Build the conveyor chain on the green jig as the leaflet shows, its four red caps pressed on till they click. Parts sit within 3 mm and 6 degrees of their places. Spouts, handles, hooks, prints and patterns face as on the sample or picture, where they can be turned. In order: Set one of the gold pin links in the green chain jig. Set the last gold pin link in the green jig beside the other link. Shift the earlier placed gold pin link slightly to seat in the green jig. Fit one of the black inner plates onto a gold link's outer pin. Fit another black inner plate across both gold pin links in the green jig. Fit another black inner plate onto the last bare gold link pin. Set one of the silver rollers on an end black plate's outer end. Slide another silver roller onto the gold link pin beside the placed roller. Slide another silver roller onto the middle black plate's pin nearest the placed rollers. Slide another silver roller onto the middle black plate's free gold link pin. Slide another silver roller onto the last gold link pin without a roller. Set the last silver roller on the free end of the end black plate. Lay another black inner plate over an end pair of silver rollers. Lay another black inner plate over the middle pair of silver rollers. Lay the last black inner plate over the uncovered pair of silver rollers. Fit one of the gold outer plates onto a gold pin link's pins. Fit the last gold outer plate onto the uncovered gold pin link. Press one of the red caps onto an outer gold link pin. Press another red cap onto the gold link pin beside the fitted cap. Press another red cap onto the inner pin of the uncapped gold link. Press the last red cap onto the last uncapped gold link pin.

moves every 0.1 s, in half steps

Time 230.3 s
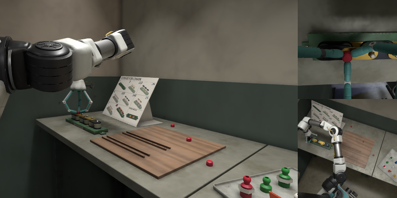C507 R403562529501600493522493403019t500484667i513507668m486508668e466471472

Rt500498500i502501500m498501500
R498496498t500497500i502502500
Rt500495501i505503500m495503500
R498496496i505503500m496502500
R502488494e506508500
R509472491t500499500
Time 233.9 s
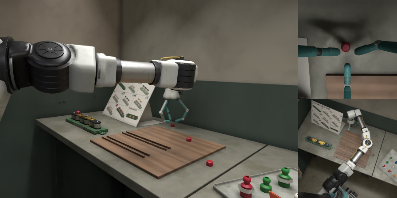C507 R529569519506600504523503403032t500478667i520511668m481511668e521499426

hold
hold
hold
R498496496502500500500
R498496496
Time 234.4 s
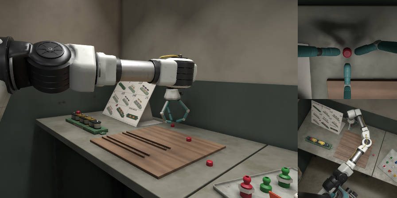C507 R531570521507600506522504403032t500478667i520511668m481511668e520499427

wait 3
R496496496
hold
hold
R496510494
R496522494
R496530494
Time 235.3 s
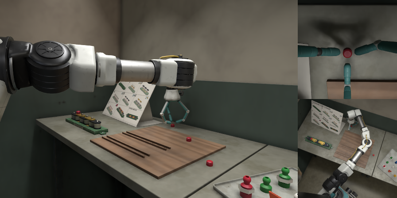C507 R531572521506600506522504403032t500478667i520511668m481511668e520499427

R498526496
R498516496
hold
R498500496
hold
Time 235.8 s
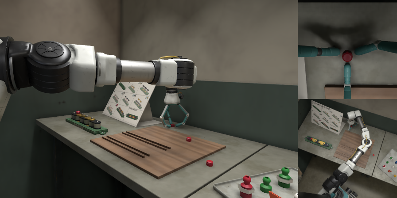C507 R531576521506600506522504403032t500478667i520511668m481511668e520500427

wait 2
Rt500505500i495498500m504497500
hold
Rt500505500i495498500m504498500
Rt500505500i496497500m505498500
Rt500505500i496497500m505498500
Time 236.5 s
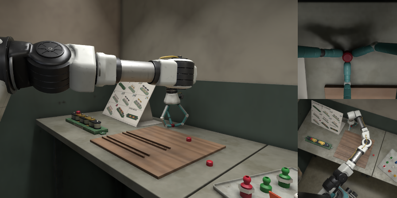C507 R531576521506600506522504403019t500484667i514508668m486508668e520500427

Rt500500501i499499500m504497500
Rt500501498i498499498m502499498
R498498496t500504497i495497497m504497497
Rt500507496i493496496m505497496
Rt500505498i494497497m504498497
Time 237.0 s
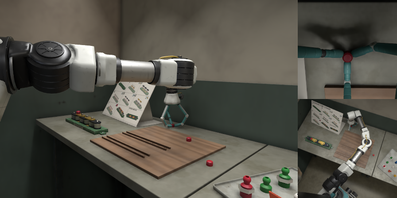C507 R531576521506600506522504403016t500486667i513508667m488507667e520500427

Rt500504498
Rm505497497
R496488494
R493472489
R478460472
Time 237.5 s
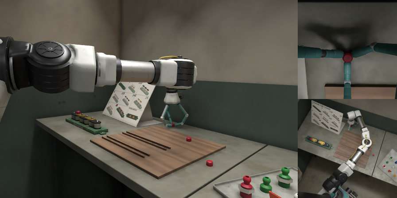C507 R531575521506600506522504403016t500486667i513508667m488507667e521500426

R454454445
R432456419
R415458402
R405462397i494496497m506497497e515558437
R399466399t500505498i494495497m506496497
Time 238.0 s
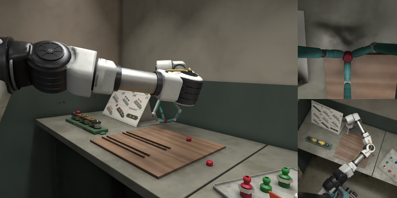C507 R517567507507600507523505403016t500486667i513508667m488507667e524512414

R393470404i493495496m507496496
R386472410
R377472419t500505497
R371474427
R366476438
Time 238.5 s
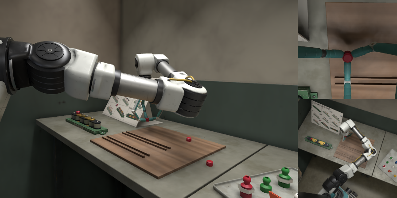C507 R494561489507599507522505403016t500486666i513508667m488507667e525518408

R363478452
R360478470
R357480486
R355480504
R358482518
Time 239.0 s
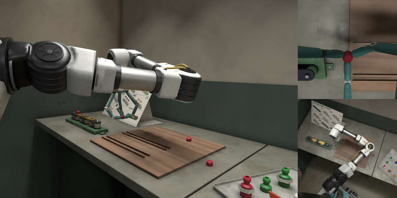C507 R466557484507600506523505403016t500486666i513507667m488507667e523506420

R361484534
R364488548e434382610
R369490563e418390608
R372492573e408404604
R380494582e401420597
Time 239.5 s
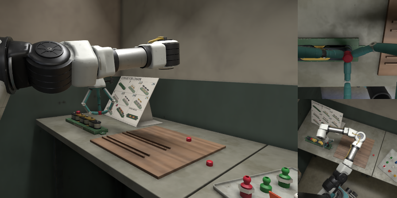C507 R438555495508600506522504403016t500486666i513507667m488507667e508481444

R385496588e395436591
R391500592e394456585
R399506595
R412512586
R433516567502500502500e420482546
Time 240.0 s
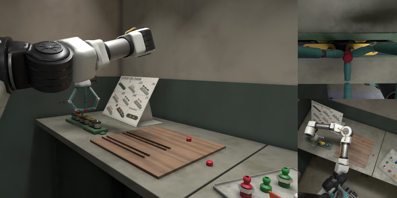C507 R417556514507600505522503403016t500486666i513507667m488507667e485470461

R457516543e446486528
R478510521e473490512
R491502507
hold
hold
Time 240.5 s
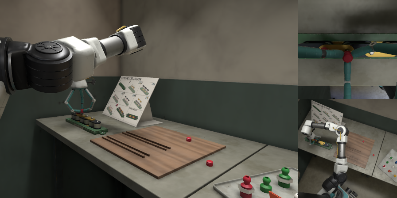C507 R411559520506600506522504403016t500486666i513507667m488507667e478467465

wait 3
R500498498
hold
hold
R500502500498500500500
R502506500496500500500
R502514500t500504499i492496496
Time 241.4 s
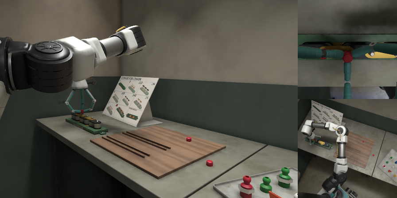C507 R412560520506600505522503403016t500486666i513507667m488507667e478468465

R500520498
R498516496
hold
R500506498
hold
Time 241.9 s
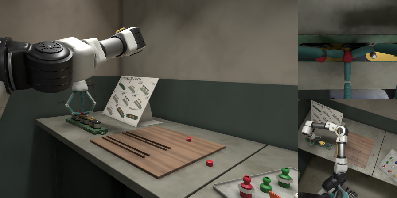C507 R412562520506600504522503403016t500486667i512508667m488507667e478469466

hold
R500500498496500500500t500509495i488492493m512493493
R498502498492500499500t500515490i481489487m519489487
R498510498490500499500t500516490m520489486
R498516498490500497500i480488487
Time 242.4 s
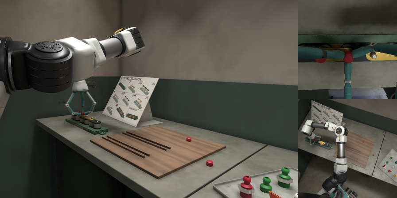C507 R412563520507600501522499403014t500488665i513508667m488508666e476469467

R500524498t500513494m519488487
R500528498t500512495
R500528498498500500500
Rt500514492m518488490
hold
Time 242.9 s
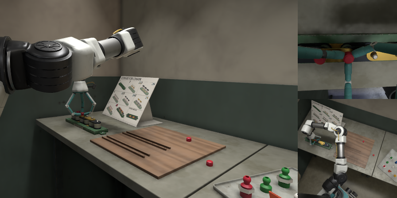C507 R412564520506600498522497402015t500488664i513508666m489508664e475470468

R502524498
hold
hold
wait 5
R502508496
R502496496t500509496i484490492m514490493
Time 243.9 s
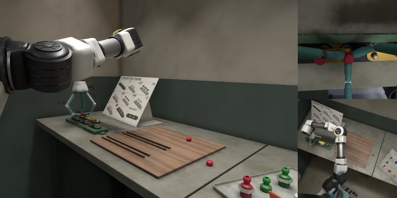C507 R412564520507600498522496403014t500489663i513508666m489508665e475470468

R502490496t500507499i488492495m511492496
R502486496t500504500i491494496m508493496
R500488496t500504500i493495497m507495496
Rt500504499i495496498m506496496
Rt500503499i496497498m505497497
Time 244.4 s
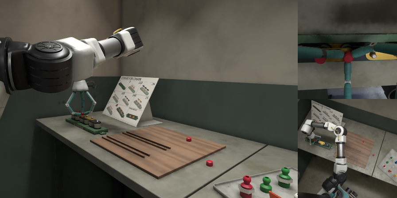C507 R412563520507600498522496403016t500487666i513508667m488508667e475469467

Ri496497498m504497497
Rt500503499m503497498
Ri497498499
Rt500501499i498499499m502499499
Rt500500499i499500500m501500500
R500498498t500499500i501500500m499501500
Rt500499500i501501500
Rt500498500i502501499m498501499
Rt500497500i503501499m498501499
R498496496t500494501i505502500m495503500
R498496496i504502500m495502500
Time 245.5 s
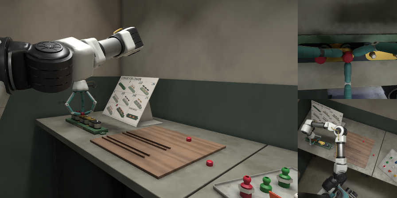C507 R412562520507600498522496403025t500481667i517510667m484510667e475469467

R502486494
R509470493t500498500
R531460482
R565460465
R598468449
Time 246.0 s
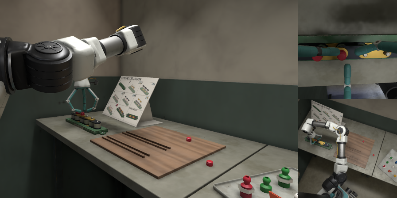C507 R416558518507600498522496403032t500477667i519511667m481511667e480467464

R617478440500500502500
R623486437
R625492435500500502500
R625496433
R625498433
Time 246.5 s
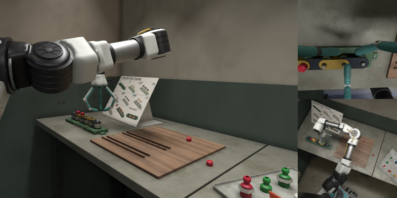C507 R442555505505600499522497403032t500477667i520511667m481511667e504474447

R625500435500500500500
R623502435
R623504435500500502500
R623504435e553648400
R625506435e535642404
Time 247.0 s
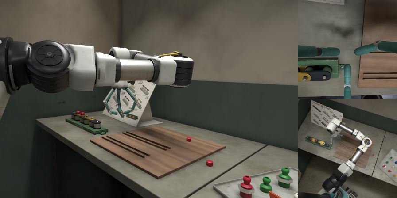C507 R467555492503600499523499403032t500477667i520511667m481511667e521501426

R627506433e525616402
R627508433500502500500e522586395
R627508433e522550389
R629508433e520528389
R629508433e518512389
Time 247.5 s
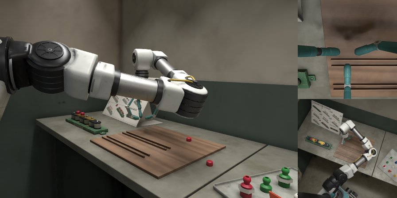C507 R490558481501600500522499402032t500477667i520511667m481511667e526518404

R629510435500500500500e511510397
R629512435e505516404
R627514435e500516410
R625516435500500500500e496520419
R623520437
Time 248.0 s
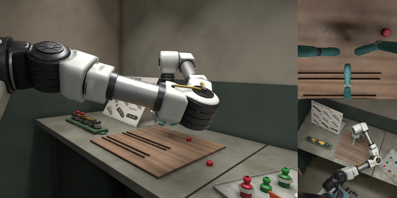C507 R519561467500600500522500402032t500477667i520511667m481511667e527522384

R619526438500500500500
R602530445
R579532458
R550526472
R525516484
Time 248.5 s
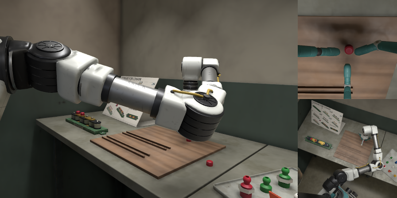C507 R539567457500600500522500402032t500477667i520511667m481511667e525524373

hold
hold
hold
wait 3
R496498502
hold
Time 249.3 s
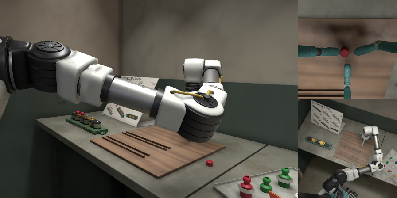C507 R540568456500600500522500402032t500477667i520511667m481511667e525525373

hold
hold
R498496498
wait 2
R494508502
R492520503
R492526503
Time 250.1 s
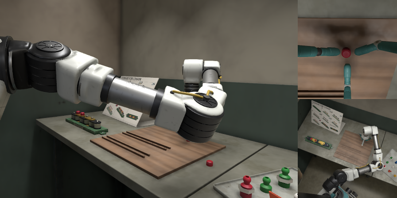C507 R540570457500600500522500402032t500477667i520511667m481511667e525525373

R496526500
R498516500
R498508498
hold
hold
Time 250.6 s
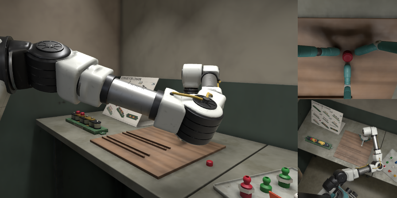C507 R539573457500600500522500402032t500477667i520511667m481511667e525526372

hold
Rt500503500i498499500m502499500
Rt500505500i496498500m504498500
Ri496498500
Rt500505500i496498500m504498500
Rt500505500i496498500m504498500
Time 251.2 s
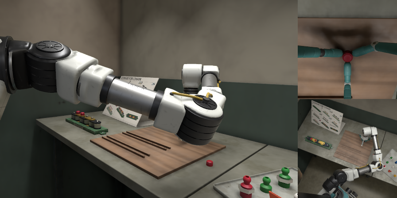C507 R539573457500600500522500402021t500484667i515509667m485509667e525526372

Rt500505500i496498500m504497500
Rt500501500i496497500m504497500
Rt500501499i498499499m501499499
Rt500504497i496497497m504498497
Rt500507496i493496495m506497496
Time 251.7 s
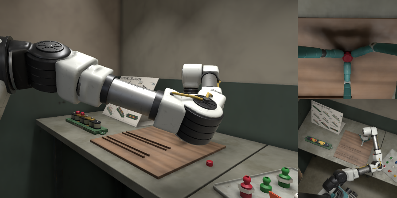C507 R539573457500600500522500402016t500486667i513508667m487507667e525526372

Rm507496496
hold
R498496498
R496482500
R486466503
R457454517
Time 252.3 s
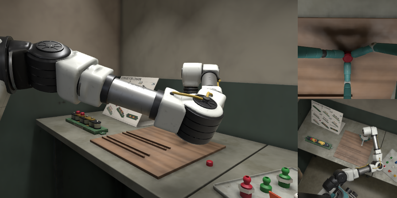C507 R539571457500600500522500402015t500487666i512508667m487507667e525526373

R426450531
R399454545
R382458552500500502500
R374466553
R370470553
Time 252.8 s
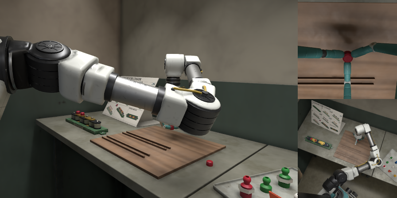C507 R520563466500600500522500402015t500487666i512508667m487507667e526523383

R370472555
R368474555
R370476555
R368478555
R368480555
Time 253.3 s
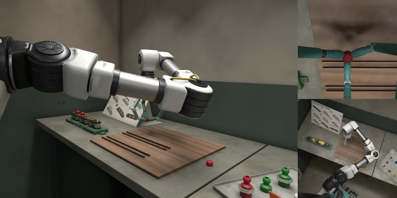C507 R496559477500600499522499402015t500487666i512508667m487507667e527516401

R368482555
R370484555
R370484553
R368486555
R368488555
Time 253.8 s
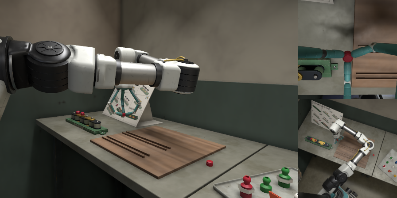C507 R467555490500600499522499402015t500487666i512508667m487507667e522500423

R368490555
R368490555
R368494555
R368496553
R370502553
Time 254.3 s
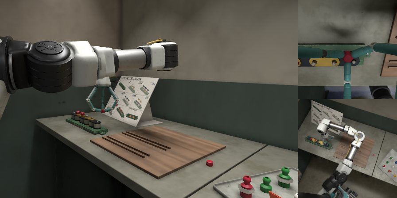C507 R440554502500600499522499402015t500487666i512508667m487507667e507483445

R378508549
R403516539e421452561
R430520527t500504498m507497496e439462542
R461514513
R482506505
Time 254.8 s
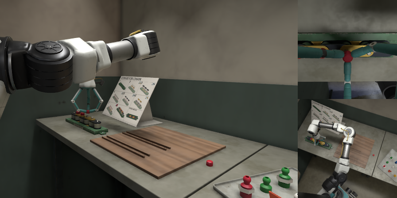C507 R421558510500600499522499402015t500487666i513507667m488508666e492473458

hold
hold
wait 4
R500498496
hold
hold
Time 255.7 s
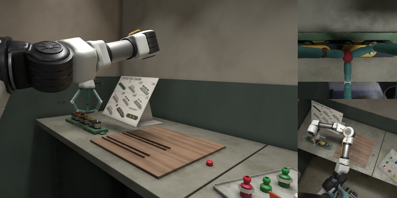C507 R420558510500600500522500402015t500487666i513507667m488508666e492472458

R500496496
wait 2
R498498498498500498500
R498498498496500496500
R498500498494500494500
R498504498493500491500
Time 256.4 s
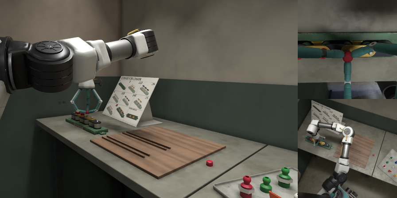C507 R421558510502600498522497402015t500487666i513507667m488508666e490472459

R498514498
R498522498496500496500i492496495
R498520498
hold
Rt500503499i494496496m506497497
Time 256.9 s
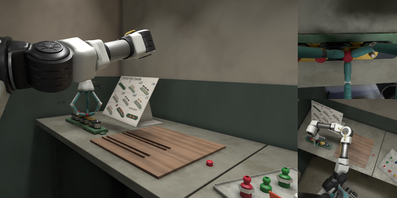C507 R421562510504600495522494403015t500487666i512508667m488508666e488472461

Rt500502500i495497497m505498498
hold
hold
R500498496496500498500t500506497i491495495m508495496
R500502496492500497500t500510494i486492491m513493492e485496509
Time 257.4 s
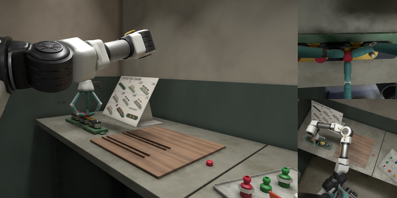C507 R421562510505600494522493403015t500487667i512507667m488507666e487472461

R498510498490500497500t500511494m513492492e479494513
R498516498490500497500e481494511
R500524498t500511494i484491490m515491491
R500530498t500512493i482490489m517490490
Rt500515491i480489489m518488489
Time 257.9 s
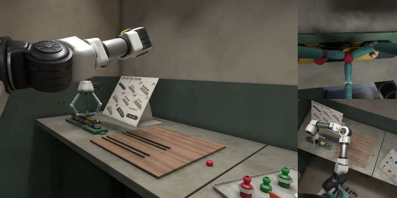C507 R421563510506599490522489403015t500488665i513508664m489509664e484470463

Rm518488490
R502524498
Ri480488491
hold
hold
R502508498t500510495i485491495m513490495
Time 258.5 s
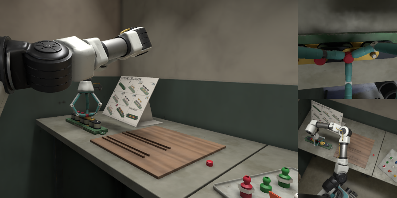C507 R421563510506599490521489403015t500489664i514508663m489509663e484470463

R502496498t500507497i488493497m510492497
R502490496t500505498i490494498m507493498
R502486496t500503499i492495498m506494498
Rt500503499i494496498m505495498
Rt500503499i496497498m504496498
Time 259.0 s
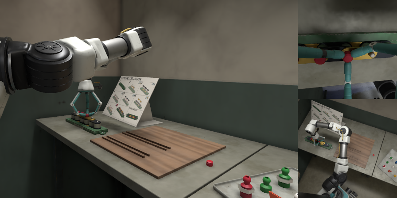C507 R421562510506599489522488403015t500487666i512507667m487508667e484469462

Rt500502499m504497498
Rt500502499i497498498
Rt500502499m503498498
Ri498499499
R498494498t500501499i499500499m501499499
R498496498t500500499i499500500m500499500
Rt500499500i501500500m499500500
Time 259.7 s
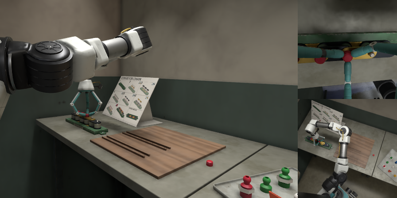C507 R421562510506599489522488403017t500486667i513507667m487509667e484469462

Rt500498500i501500500m499501500
Rt500498500i502501499m498501499
Rt500497500i503502499m498501499
R498496496t500494500i505503500m496502500
Rt500495501
R500484496m497501501
